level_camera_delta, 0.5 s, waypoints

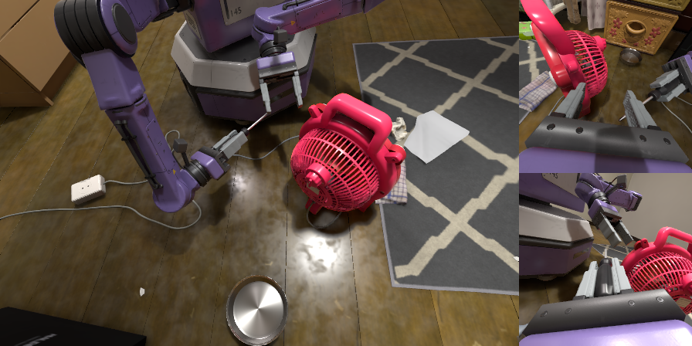R -107 504 403, 69 0 73, 64 -48 -60, 25. L 15 472 472, 14 50 -85, -99 6 -13, 70. Camera 720, -9 86 50, 99 10 0

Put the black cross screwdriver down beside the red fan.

R499499501498500498475 L470494504501568493500
